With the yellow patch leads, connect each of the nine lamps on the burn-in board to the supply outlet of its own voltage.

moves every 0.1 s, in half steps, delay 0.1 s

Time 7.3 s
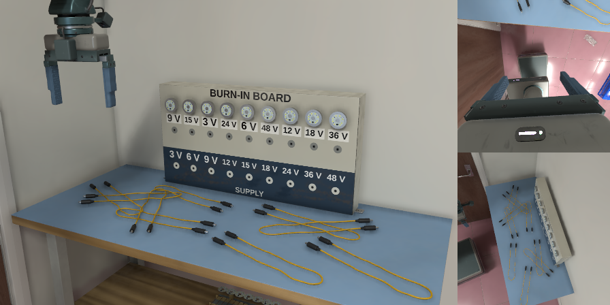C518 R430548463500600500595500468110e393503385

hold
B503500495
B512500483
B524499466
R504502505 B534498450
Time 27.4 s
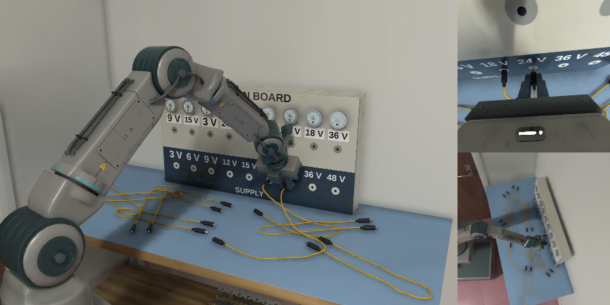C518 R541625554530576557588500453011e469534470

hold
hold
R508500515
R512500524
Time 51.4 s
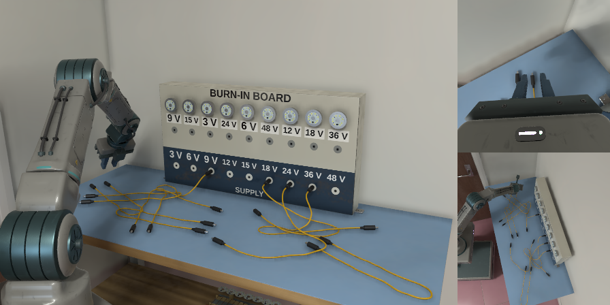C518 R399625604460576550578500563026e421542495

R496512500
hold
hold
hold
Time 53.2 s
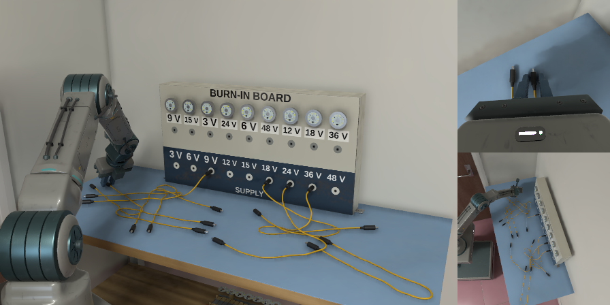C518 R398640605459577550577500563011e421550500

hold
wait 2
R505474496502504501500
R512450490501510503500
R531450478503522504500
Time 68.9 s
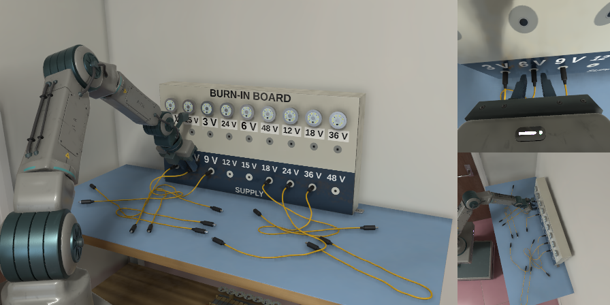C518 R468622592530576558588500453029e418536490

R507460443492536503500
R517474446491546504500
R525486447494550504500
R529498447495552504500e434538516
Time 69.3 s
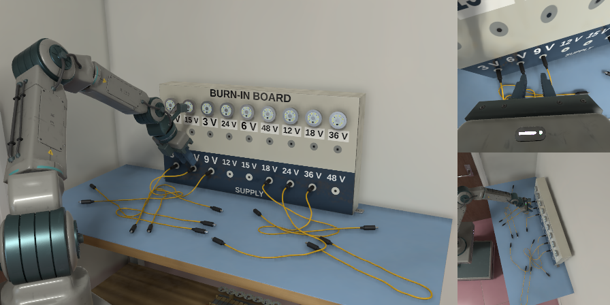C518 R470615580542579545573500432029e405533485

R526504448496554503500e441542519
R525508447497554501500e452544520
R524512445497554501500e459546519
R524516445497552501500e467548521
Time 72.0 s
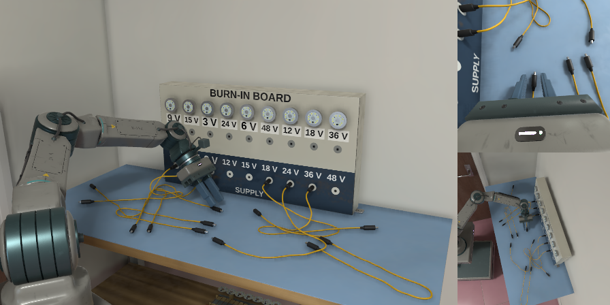C518 R490636548555577466448500415029e397575507

R500514500e496516503
Re499506502
R500502500500500500500
R500502500500500500471
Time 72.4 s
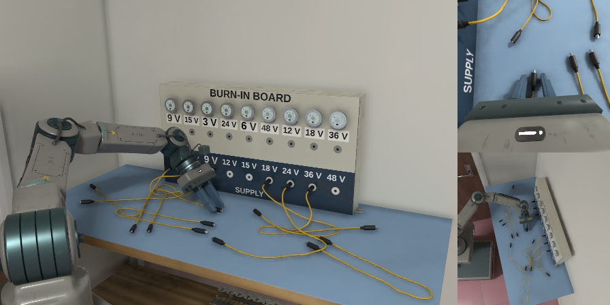C518 R490640548555577466448500415029e397579508

hold
hold
hold
hold
hold
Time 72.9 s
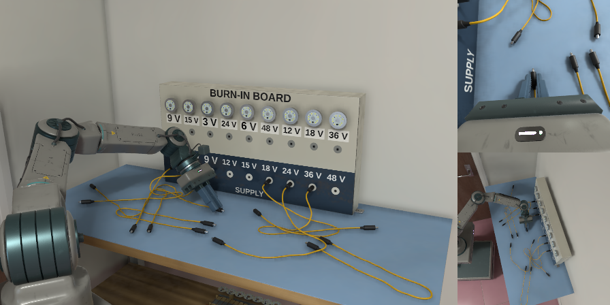C518 R490640549555576466448500415011e397579508

R493474496500496500500
R483448494500488500500
R462438492500470500500
R442446491500452500500
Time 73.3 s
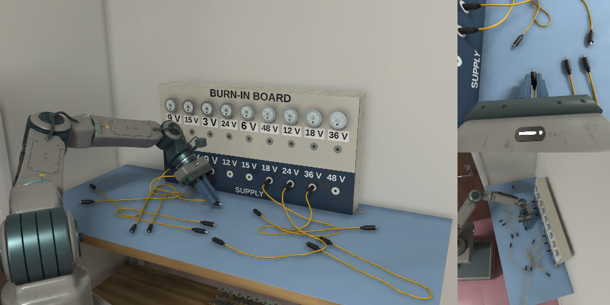C518 R488633548557576471454500411011e393574506

R435452496498444499500
R438458502498444499500
R445464519500444500500
R450464533500444500500
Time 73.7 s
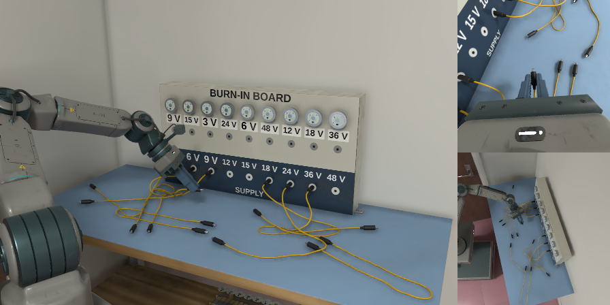C518 R474623547565576496494500400011e377558492

R457462550500444500500
R464462567499444502500
R467460582499444502500
R471458593502444501500
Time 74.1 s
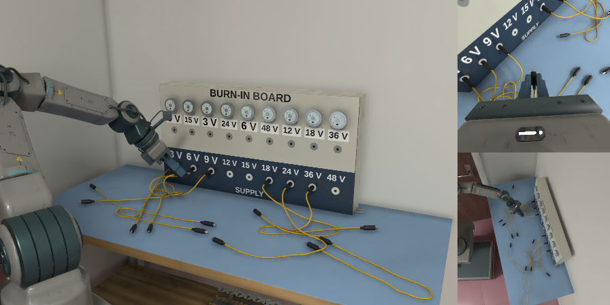C518 R465615560560576523536499407011e377543482

R467454595502444501500
R460450592499444502500
R451442583499444502500
R447440574501446503500
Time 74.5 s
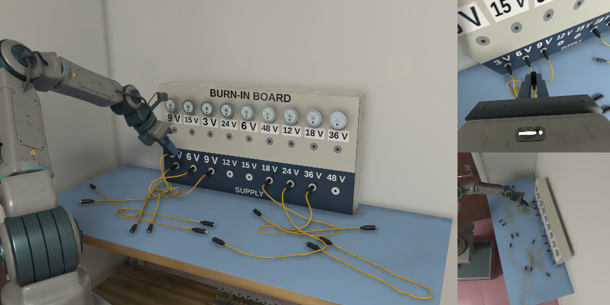C518 R457604580545577545571499430011e390533480

R459452562502458501500
R480468553502472501500
R495486536501486503500
R504496518
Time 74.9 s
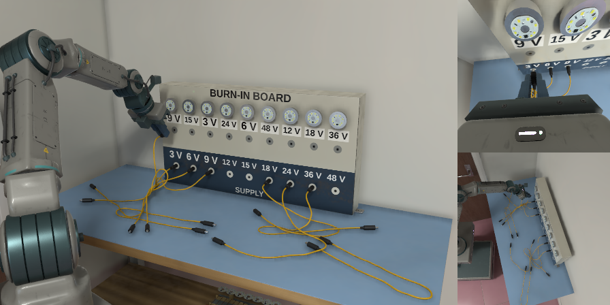C518 R450595593531576557588500452011e402528480

hold
hold
R500500500
hold
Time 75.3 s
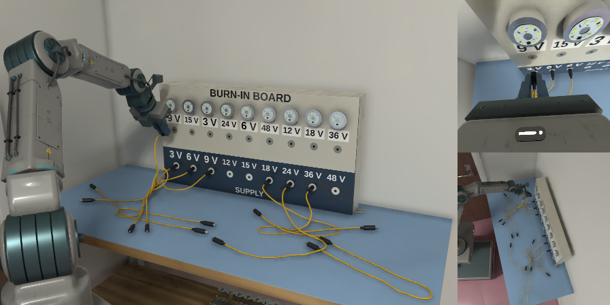C518 R450595594530576557588500453011e404529481

hold
hold
R509500513504500497500
R516500526507500495500
R515500528506500496500
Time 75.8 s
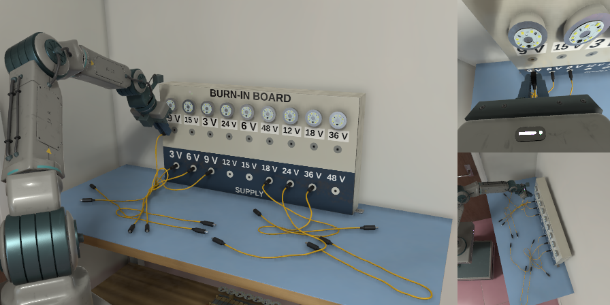C518 R452595596531575558588500453011e404529482

R511498522
R511498519
R511500517e503516515
R507500513
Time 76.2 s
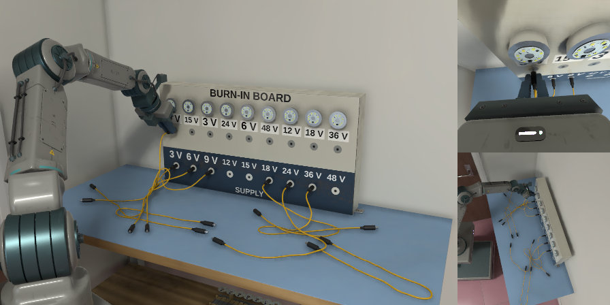C518 R454595601532574559588500453011e405533485

hold
hold
hold
R508500515
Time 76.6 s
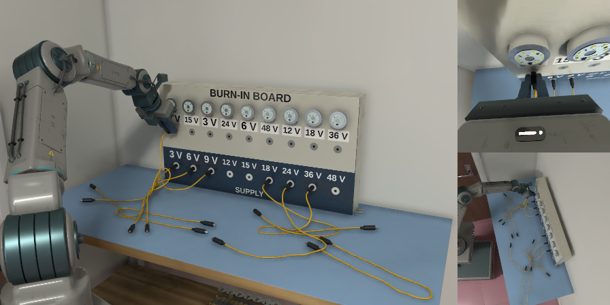C518 R454595601532574559588500453011e405534486

R511500522
R511500522
hold
R504500506
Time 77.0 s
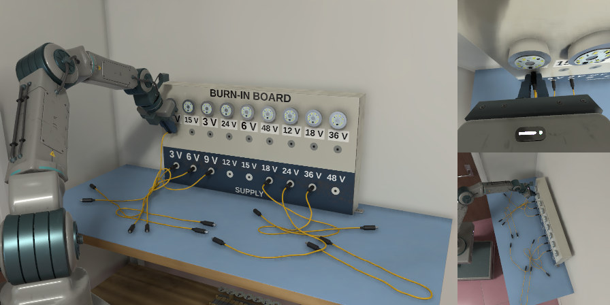C518 R455595602531575558588500453011e406535488

R498500499
R499498497
R499498497
hold
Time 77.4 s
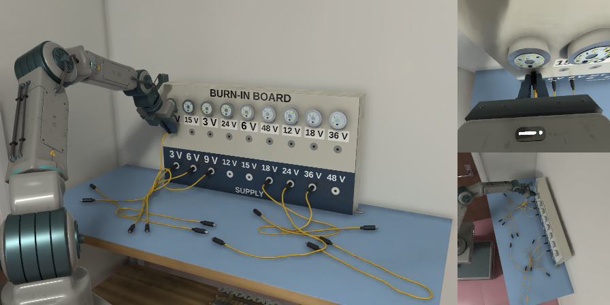C518 R455595602532574560588500453011e405534487

hold
R501498498500500500515
hold
hold
R499500497
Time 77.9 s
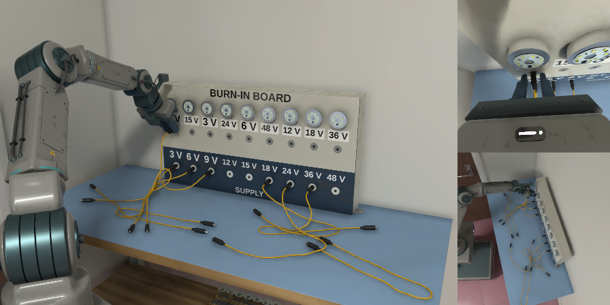C518 R455595602532574560588500453026e406534487

R496490491
R489470478
R484464452500508500500
R488480422497522501500
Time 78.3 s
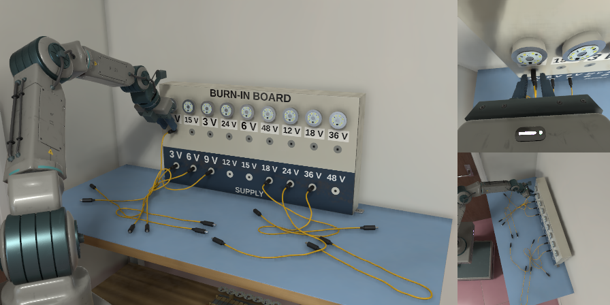C518 R453591598532574560588500452026e404531484

R496502406496534503500
R508520401496542503500
R515532400495546502500
R521538401495550502500
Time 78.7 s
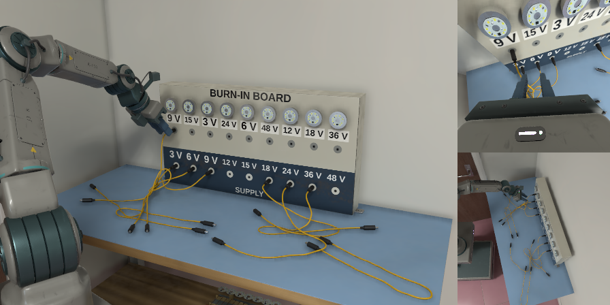C518 R453592578545576548573501431026e392526474

R529540407496552503500
R534542416496554503500
R541544424496554503500e456548525
R545544433499554502500
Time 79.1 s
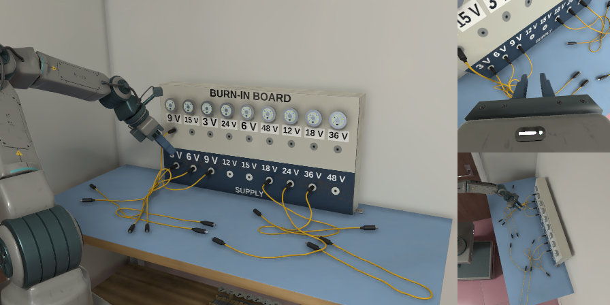C518 R459601559557578526541500409026e380531472

R552542437500554500500
R557540441500552500500
R557542441498552499500
R558540435498552499500
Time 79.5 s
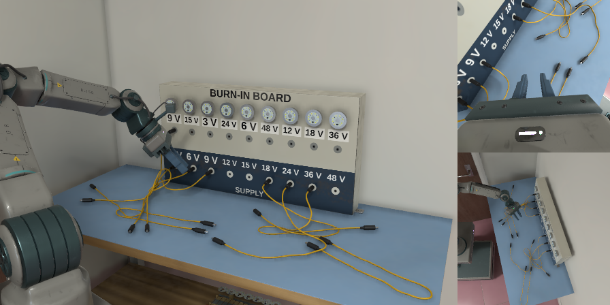C518 R471611545562578502502501400026e376542480

R553542431499552497500
R552546425500550496500
R540548435497542496500
R526544453499530497500
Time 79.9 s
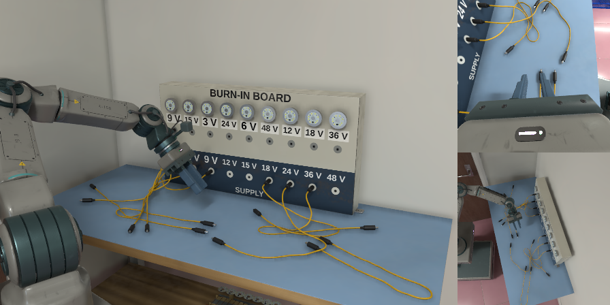C518 R482620530560577478465500406026e379553490

R515536474499516497500
R505524489
R501512498
hold
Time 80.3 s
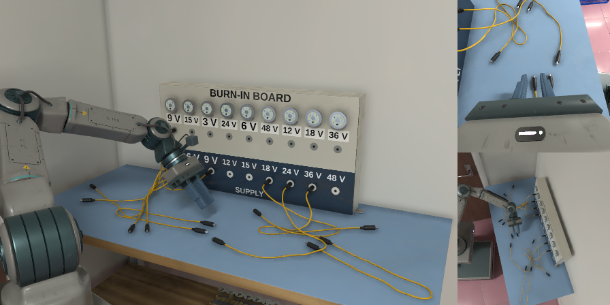C518 R485627525558576471455500411026e381559495

R500500500
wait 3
R500516500
R503534499
R503546499
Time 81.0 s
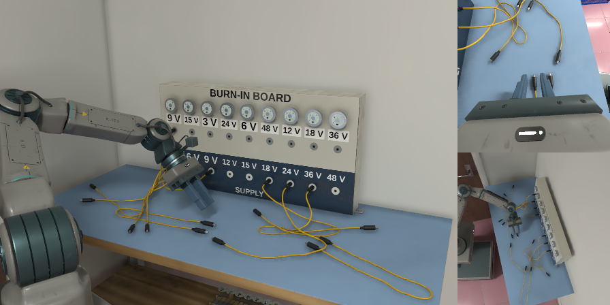C518 R485629525558576471455500411026e381560495

R500550500
R500542500
R501528498
R501512498
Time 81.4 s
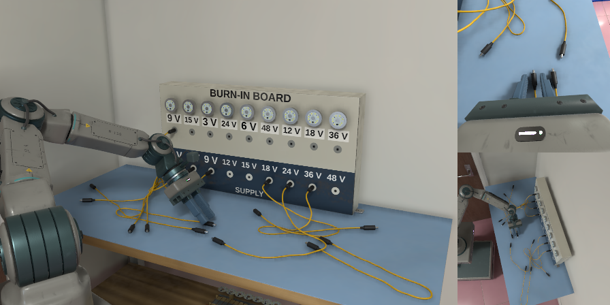C518 R485639525558576471455500411026e381565498

hold
hold
R500500500501500503474
hold
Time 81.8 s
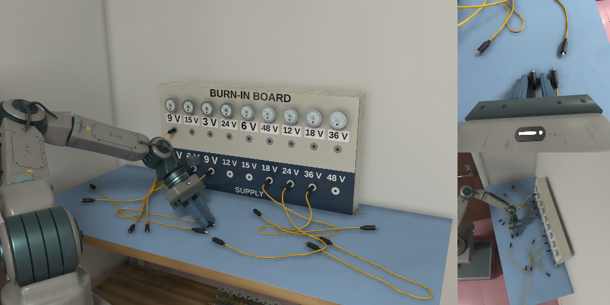C518 R485640525558576471455500411026e382565498

R500500500500500500500
hold
hold
hold
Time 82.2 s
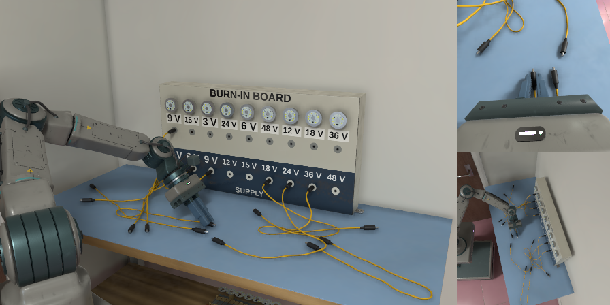C518 R485640525558576471455500411011e382565498

R503474504500496500500e495488493
R507452508500488500500e496472487
R517454520500472500500e505456482
R527470536500456500500e514450482
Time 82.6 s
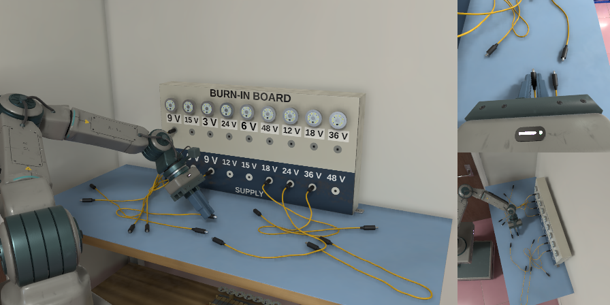C518 R486634527559577475462500408011e381562497

R531484545500448500500e526448484
R531492545501446503500e539444484
R533494546501446503500e553440484
R532494548500446500500
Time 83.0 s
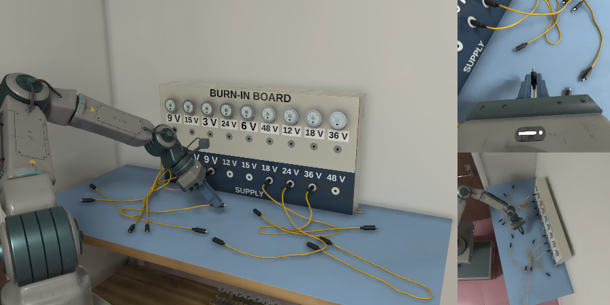C518 R493631536564577500500500400011e387551493

R531496549500446500500
R528494550501446503500
R527492548501446503500
R526492542502446501500
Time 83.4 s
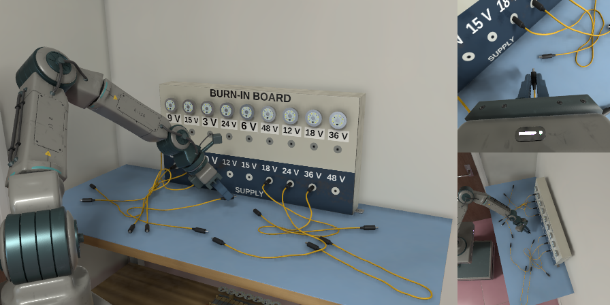C518 R500629547559577524539499408011e404537490

R519492537502448501500
R516488531502448501500
R513488527501450503500
R512488524501454503500
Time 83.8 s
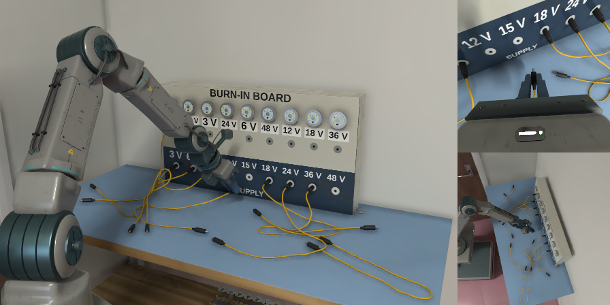C518 R504628554545577545572499430011e430526480

R515488528504460502500
R518488534504470502500
R518494531502482501500
R510500521499492502500
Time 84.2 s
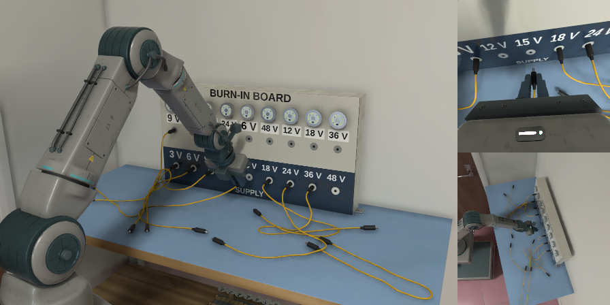C518 R508625561532576556587500451011e453525470

R503500511
R503500504500500500500
hold
hold
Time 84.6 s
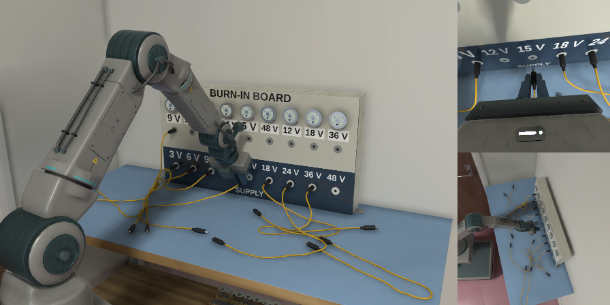C518 R509625563530577557588500453011e457527470

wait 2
R509500513
R517502529e505518521
R516504531e503520521
R511500523e503514515
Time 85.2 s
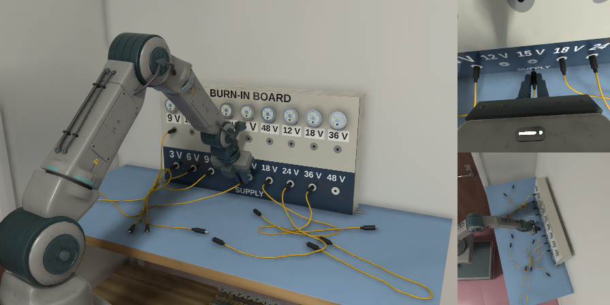C518 R511625566530577557588500453011e458529472

R511498519e503512513
R511500517e503512511
R509500513503500499500e503508508
hold
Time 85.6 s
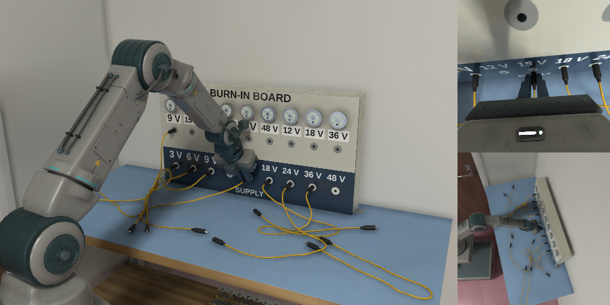C518 R512625570530577556588500453011e458532475

R506500510
hold
hold
R510500516
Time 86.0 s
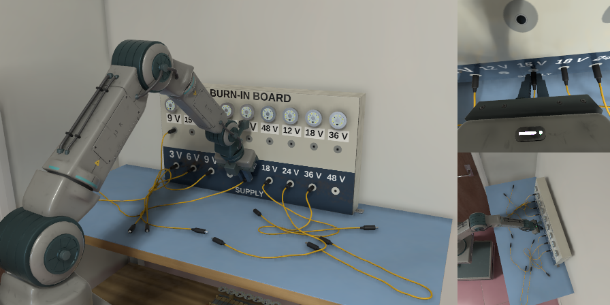C518 R513625570530577556588500453011e458532475

R511498522
R511498519
R509498513
R505498507
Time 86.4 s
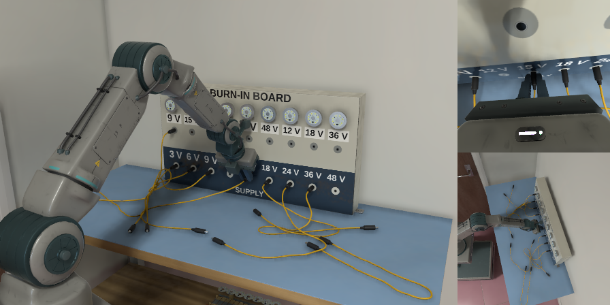C518 R513625571529578555588500453011e458532476

R501498498
R499498497
hold
hold
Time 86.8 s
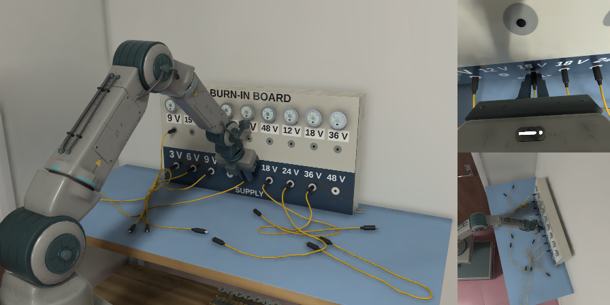C518 R513625571530576557588500453011e458532475

R499498497500500500515
hold
hold
R500500500
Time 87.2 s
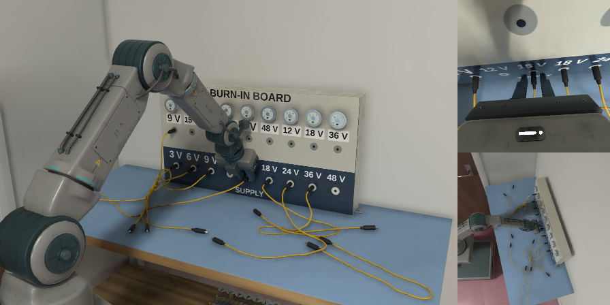C518 R513625571530576557588500453026e458531475

R496488491
R488468476
R475446465498510499500
R461432458495528502500e406450486
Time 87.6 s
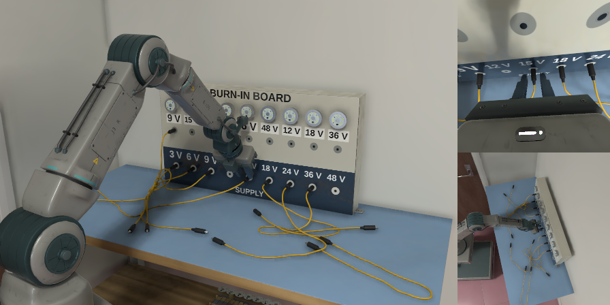C518 R511620567531576557588500452026e457529472

R451428459493542505500e385458493
R456434462493552505500e385472502
R456444467494556504500e393486508
R457454469494556504500e405496510
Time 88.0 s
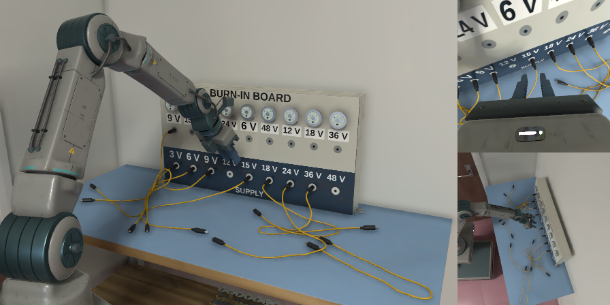C518 R502606559544580541568501427026e435520470

R457462469495556504500
R458470472495558504500
R456482473496558503500
R455494475498556504500
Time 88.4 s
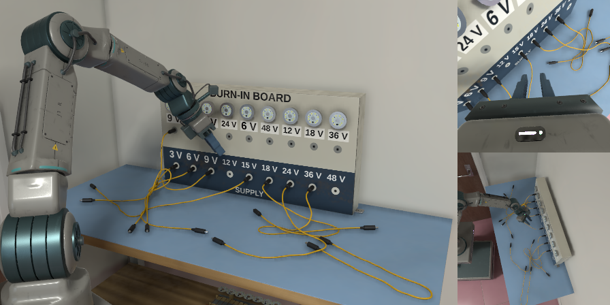C518 R492598552553583518532500405026e417520472

R455504475498556504500
R456512475499556502500
R454522476500556500500
R453530474500556500500
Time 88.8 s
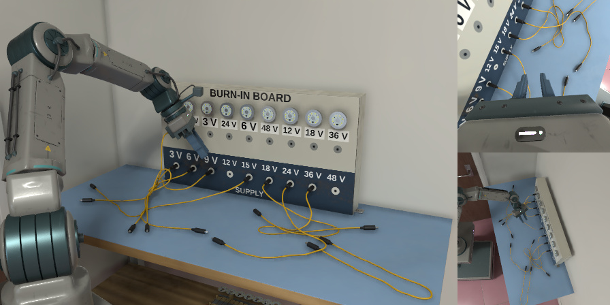C518 R482600546554584495490500400026e407524477

R453534474500554500500
R453536474498554499500
R450538475498554499500
R449538472498556499500
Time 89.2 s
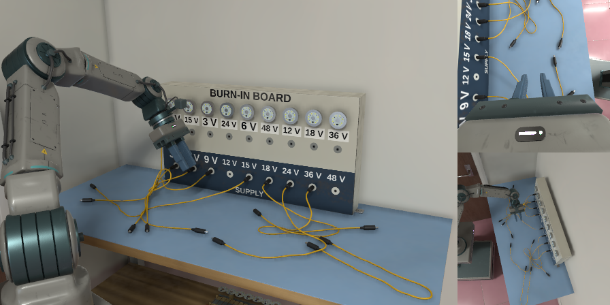C518 R471607541548584473451500413026e401532484

R447536471496556498500
R446532470497554496500
R445528467497554496500
R442524464495554497500
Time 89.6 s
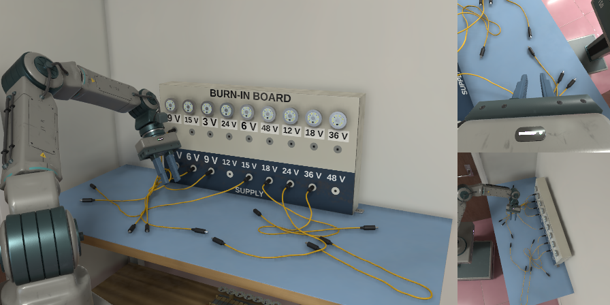C518 R459615535534582455419501441026e396540489

R442522464494554499500
R439520465494554499500
R439518462492554498500
R439520462492554498500e479520505
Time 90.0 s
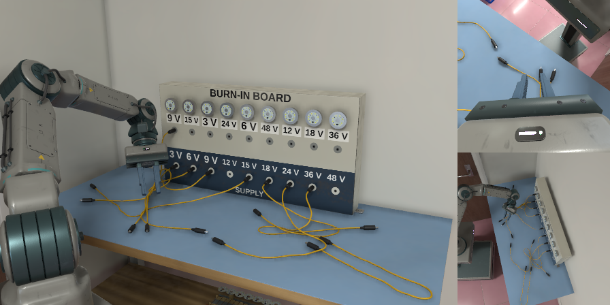C518 R446620527513580441402500478026e394544492

R445522467494548499500e479520505
R456528473495538502500e488514505
R473526482497524501500
R488520492497510501500
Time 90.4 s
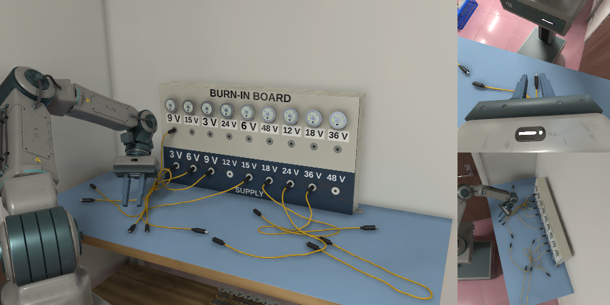C518 R435625520493577436401500511026e390547493

R496510498
R502504501500500500500
hold
hold
hold
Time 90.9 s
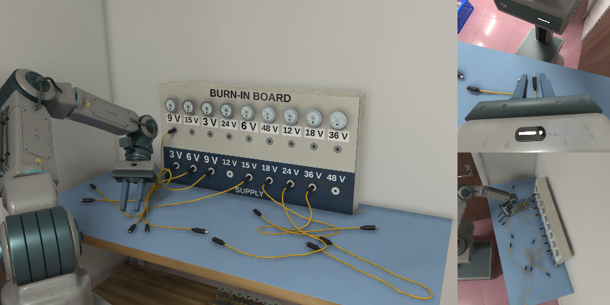C518 R434627520492576436401500513026e390549493

hold
R501516498500502500500
R503534499
R502546501500502500500
R500548500
